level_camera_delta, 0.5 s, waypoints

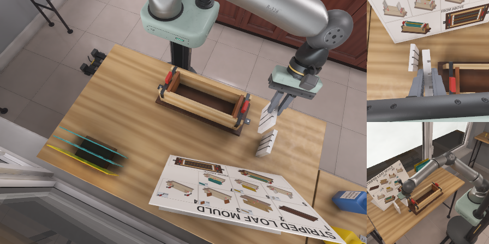R 276 494 214, -14 90 -42, -95 0 32, 13. Base. Camera 701, 1 94 33, 100 -1 0

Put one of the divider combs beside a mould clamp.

R430479561501509501487 B500500500
